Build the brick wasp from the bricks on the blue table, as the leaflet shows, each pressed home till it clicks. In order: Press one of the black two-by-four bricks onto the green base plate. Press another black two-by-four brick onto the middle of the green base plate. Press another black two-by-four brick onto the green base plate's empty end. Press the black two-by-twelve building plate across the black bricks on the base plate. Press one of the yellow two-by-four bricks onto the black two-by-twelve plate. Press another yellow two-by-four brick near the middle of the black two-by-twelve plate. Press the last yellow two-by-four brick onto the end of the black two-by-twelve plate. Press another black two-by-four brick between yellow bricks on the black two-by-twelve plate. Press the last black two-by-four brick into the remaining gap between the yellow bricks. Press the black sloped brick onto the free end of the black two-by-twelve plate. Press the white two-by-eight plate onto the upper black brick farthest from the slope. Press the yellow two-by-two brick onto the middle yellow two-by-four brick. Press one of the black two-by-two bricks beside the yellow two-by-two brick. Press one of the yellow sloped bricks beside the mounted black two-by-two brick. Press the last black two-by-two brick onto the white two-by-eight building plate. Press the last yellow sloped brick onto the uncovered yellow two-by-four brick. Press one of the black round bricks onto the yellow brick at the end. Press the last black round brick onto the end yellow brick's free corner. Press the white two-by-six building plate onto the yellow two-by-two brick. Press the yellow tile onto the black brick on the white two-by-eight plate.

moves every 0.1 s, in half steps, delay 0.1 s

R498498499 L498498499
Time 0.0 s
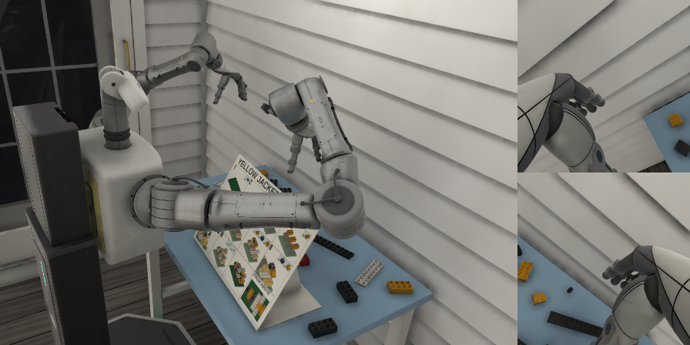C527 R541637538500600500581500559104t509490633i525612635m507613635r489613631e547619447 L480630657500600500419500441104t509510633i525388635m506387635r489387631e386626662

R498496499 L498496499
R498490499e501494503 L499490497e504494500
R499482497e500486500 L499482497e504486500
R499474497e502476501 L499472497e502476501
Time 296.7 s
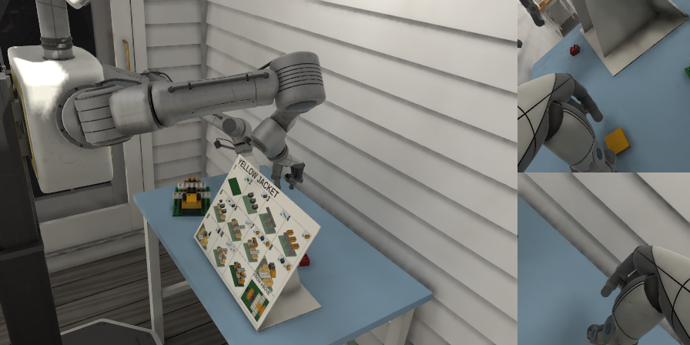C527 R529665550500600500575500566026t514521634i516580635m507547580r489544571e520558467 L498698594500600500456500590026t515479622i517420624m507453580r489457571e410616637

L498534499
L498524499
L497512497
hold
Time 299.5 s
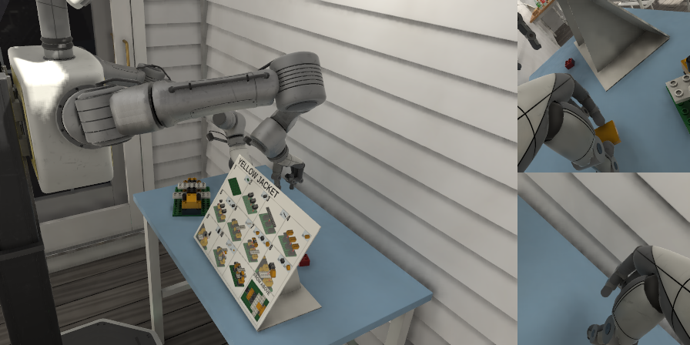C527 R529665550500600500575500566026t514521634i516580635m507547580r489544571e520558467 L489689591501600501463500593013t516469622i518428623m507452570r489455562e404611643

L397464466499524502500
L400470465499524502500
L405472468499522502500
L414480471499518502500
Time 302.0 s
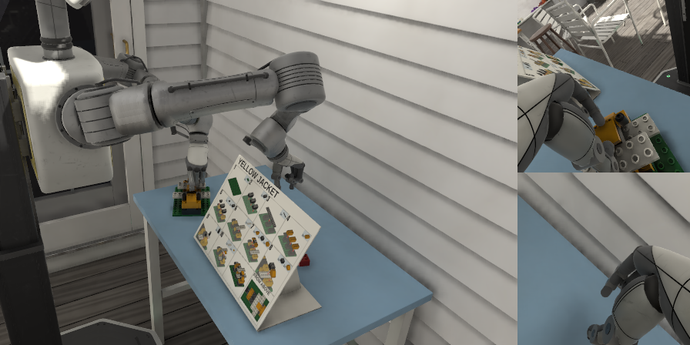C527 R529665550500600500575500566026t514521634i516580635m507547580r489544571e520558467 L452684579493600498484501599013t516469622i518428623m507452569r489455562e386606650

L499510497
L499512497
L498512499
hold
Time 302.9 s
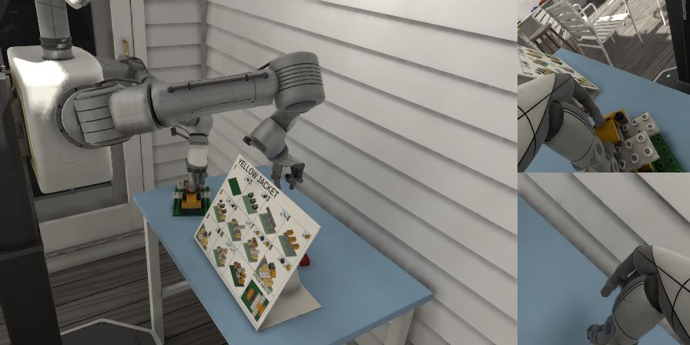C527 R529665550500600500575500566026t514521634i516580635m507547580r489544571e520558467 L453685579493600498484501599014t516470621i518429623m507452569r489455562e386607650

L498496499t500499500i500501500
L498488499t500501500i500499500
L499480497
L499482497t500502500i500499500
L497490497t499505500i499495500m500501505r500501504
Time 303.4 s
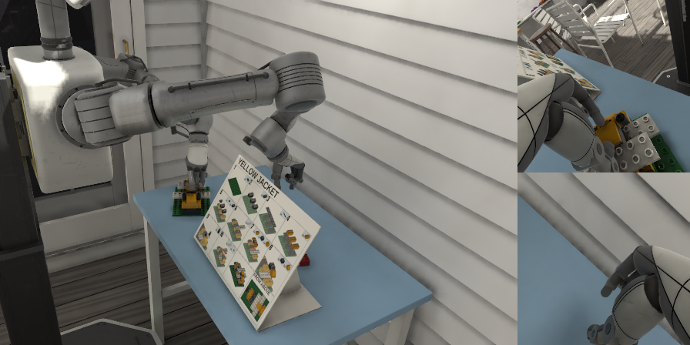C527 R529665550500600500575500566026t514521634i516580635m507547580r489544571e520558467 L453683579493600498484501599014t516471622i518428623m507452569r489455562e386606650

Lm500501507r500501506
L498498499m500501508r500501506
Lt500498501i500501501m500500506r500501506
Lt501495501i501504501m500500504
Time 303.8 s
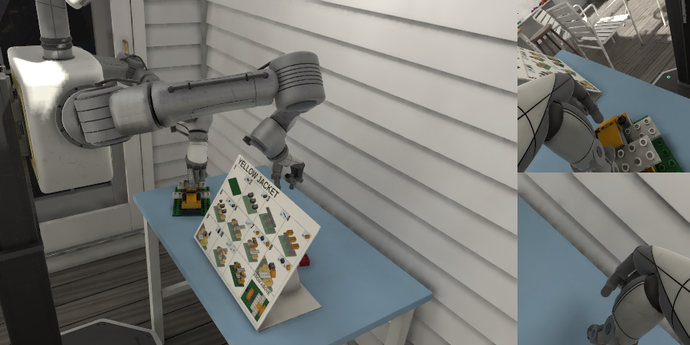C527 R529665550500600500575500566026t514521634i516580635m507547580r489544571e520558467 L452682579493600498484501599021t516475622i517423623m507453576r489456568e385605650

L501500498r500500502
Lt501495500i501505500
L501500498t501495500i500505500
L501500498502500501500t501495500i500505500
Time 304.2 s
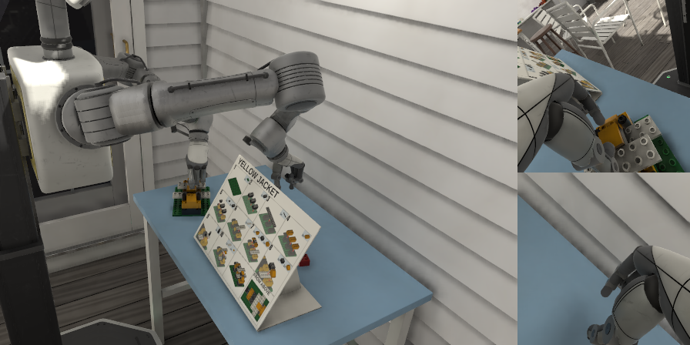C527 R529665550500600500575500566026t514521634i516580635m507547580r489544571e520558467 L453682579493600498484501599013t516470623i518428624m507453580r489457571e386605650

Lt501495500i500505500e509494499
L500500500t501494500i501505500
L500502500t501495500i501505500
Lt501495500i501505500
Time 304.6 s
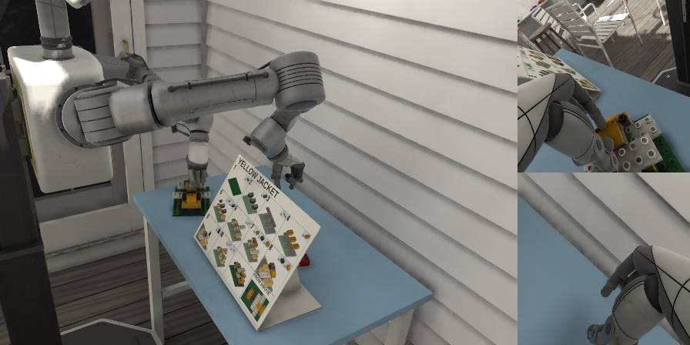C527 R529665550500600500575500566026t514521634i516580635m507547580r489544571e520558467 L453682579493600499484500599004t517463623i518434624m507453580r489456571e387604650

L499502497t501495500i500505500
L499502497t501495500i500506500
L498504499t501495500i500506500
L498506499t500499499i500501499
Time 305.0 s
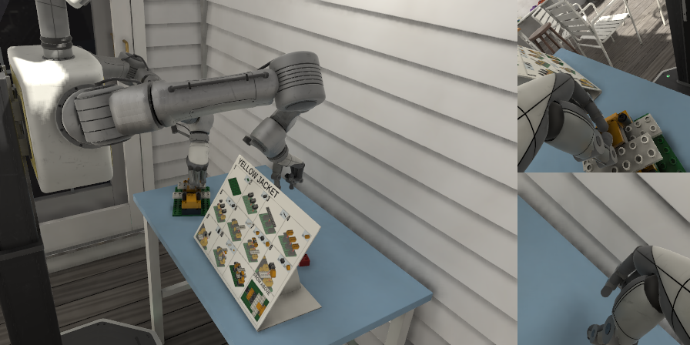C527 R529665550500600500575500566026t514521634i516580635m507547580r489544571e520558467 L453683579493600499484500599000t518457623i519440624m507453580r489456571e387605650

L498510499t501492497i502507496m500500499r500500499
L498520499t501490496i502510495m500500496r500500497
L498526499t501489496i502511496r500500497
L497522501t502482492i503517491m500500496r500500497
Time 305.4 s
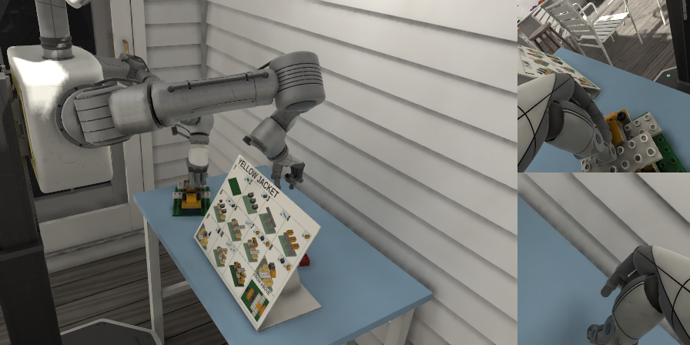C527 R529665550500600500575500566026t514521634i516580635m507547580r489544571e520558467 L453685579493600499484500599000t519454621i520443622m507453579r489456570e387606650

Lt503475488i504522486m500500497r500500497
L497512503t503475488m500500497r500500497
L495502502t503476489m500500497r500500497
L496500500t503476489m500500497r500499497
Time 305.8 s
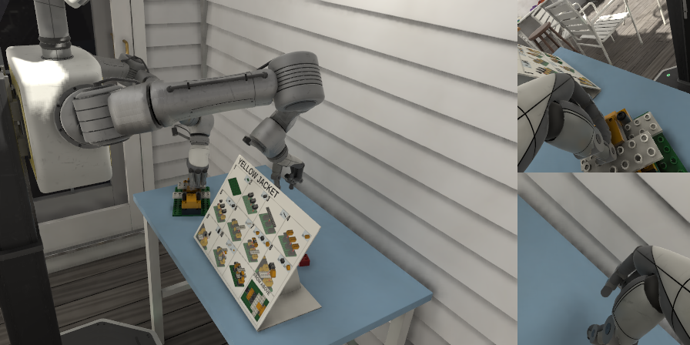C527 R529665550500600500575500566026t514521634i516580635m507547580r489544571e520558468 L453685579493600499484500599000t519454620i520444621m507453574r489456566e387606650

Lt503476488m500500497r500499497
Lt503476488m500500497r500499497
Lt503476487m500499497
L497500501t503477488r500499499
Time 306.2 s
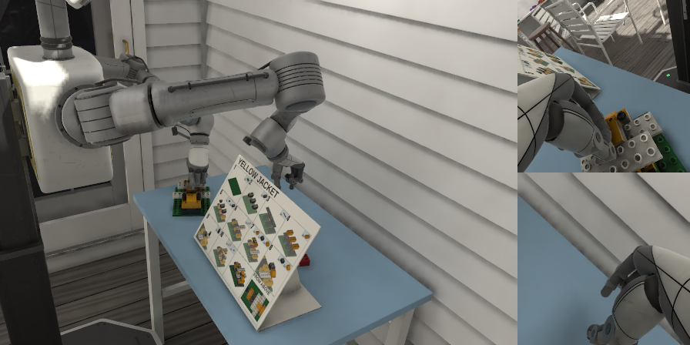C527 R529665550500600500575500566026t514521634i516580635m507547580r489544571e520558467 L453685579493600499484500599000t519453621i520444622m507453570r489455562e387606650

L497492501t500488494i502511493m500500502r500500502
L498482499t497510501i498490501m500503505r500501506
L498478499t497521501i497477502m500500507r500500507
L498480499t496526502i497476503m500500507r500501506
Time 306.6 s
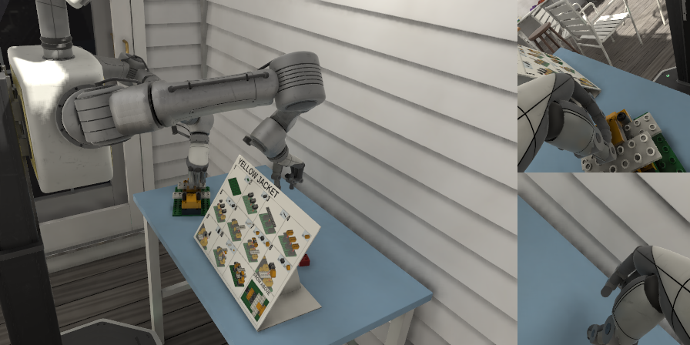C527 R529665550500600500575500566026t514521634i516580635m507547580r489544571e520558467 L453683579493600499484500599000t519455621i521443622m507453571r489455564e387605650

L498482499t497520501i497482501m500499507r500501505
L497480501500498500500
L485468520501494498500
L473456545501490498500
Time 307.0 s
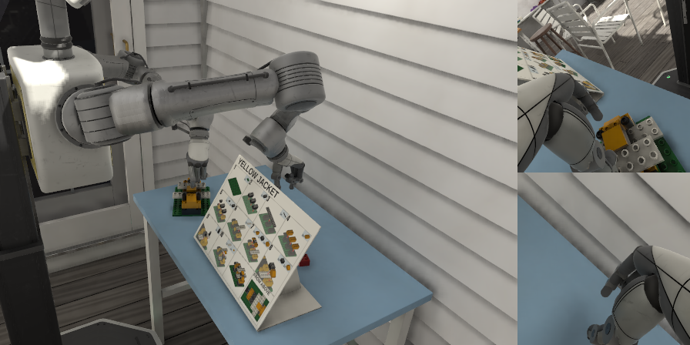C527 R529665550500600500575500566026t514521634i516580635m507547580r489544571e520558467 L453679580493600499484500599029t515480623i517417624m507453580r489457571e386603651

L459458569501486498500
L451470583501482498500
L447482593501480498500e409448512
L448486595501478498500
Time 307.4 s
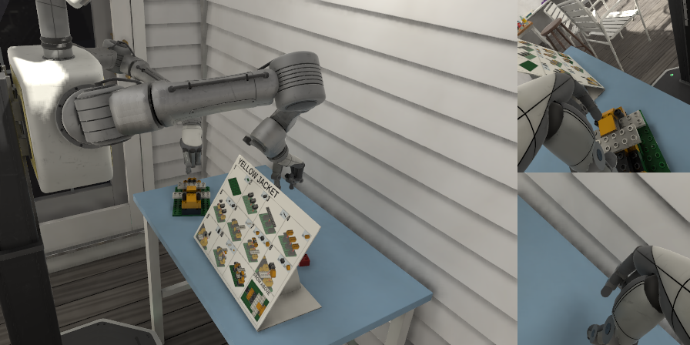C527 R529665550500600500575500566026t514521634i516580635m507547580r489544571e520558467 L446672592495600499475500597031t514482623i516417624m507453580r489457572e371594655

L449488594501478498500
L447488593501476498500
L447490593501476498500
L447490593503476499500
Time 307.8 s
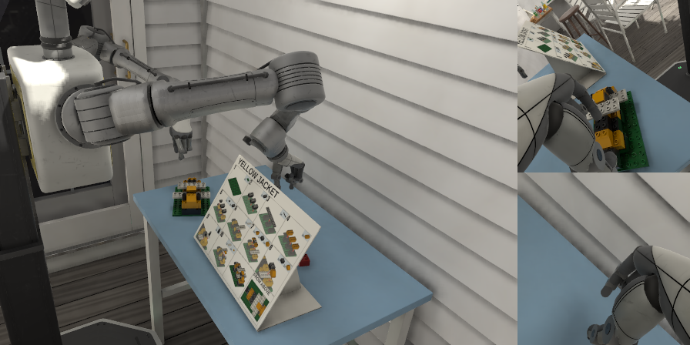C527 R529665550500600500575500566026t514521634i516580635m507547580r489544571e520558467 L435669612497600498459500591031t514482623i516417624m507453580r489457572e352584655

L449488594503476499500
L449488592503478499500
L448490589503480499500
L452490584503482499500
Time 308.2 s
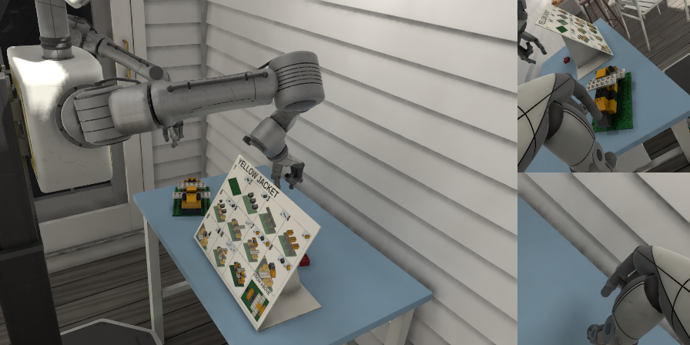C527 R529665550500600500575500566026t514521634i516580635m507547580r489544571e520558467 L425667632499600499445500583031t514482623i516417624m507453580r489457572e338575652

L459490574503486499500e480472490
L464490561503490499500e488480493
L472492547500492500500
L477494534500494500500
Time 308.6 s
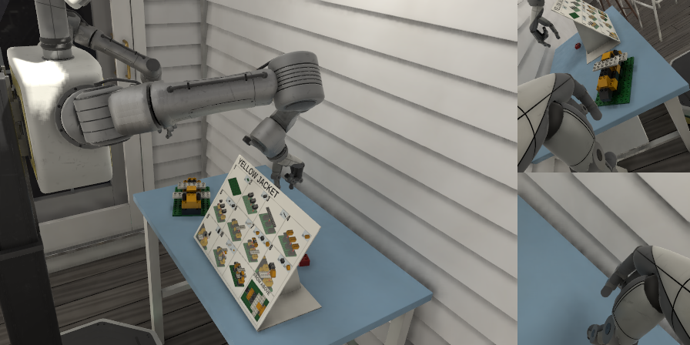C527 R529665550500600500575500566026t514521634i516580635m507547580r489544571e520558467 L416666648500600500436500577031t514482623i516417624m507453580r489457572e332569649

L487496521
L494496508
hold
hold
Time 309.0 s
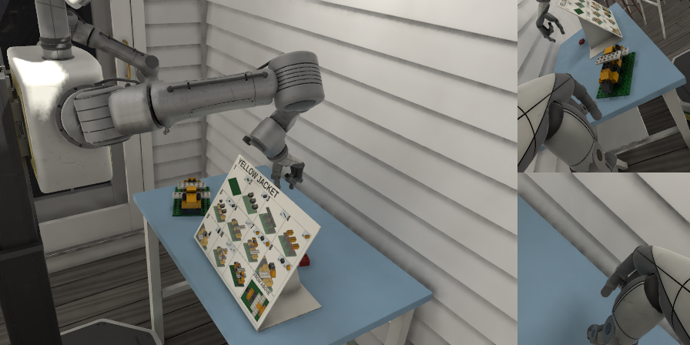C527 R529665550500600500575500566026t514521634i516580635m507547580r489544571e520558467 L413665653501600500434501575031t514482623i516417624m507453580r489457572e330568648

hold
hold
hold
hold
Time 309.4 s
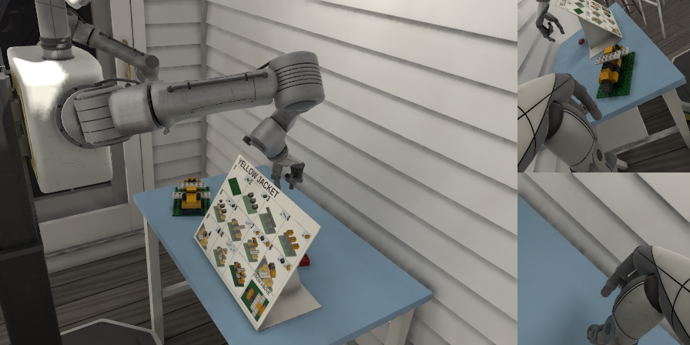C527 R529665550500600500575500566026t514521634i516580635m507547580r489544571e520558467 L413665653500600500434500575031t514482623i516417624m507453580r489457572e330568648

hold
hold
hold
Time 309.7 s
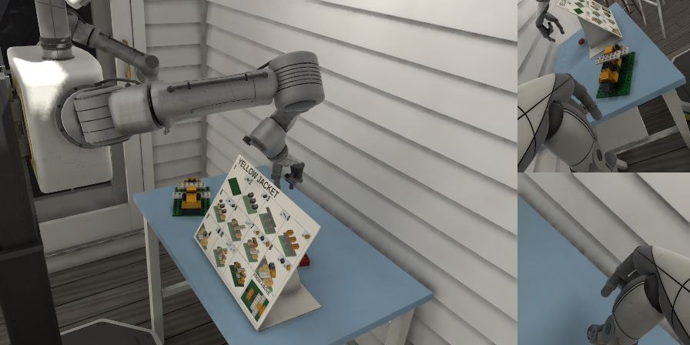C527 R529665550500600500575500566026t514521634i516580635m507547580r489544571e520558467 L413665653500600500434500575031t514482623i516417624m507453580r489457572e330568648

L499498497
done
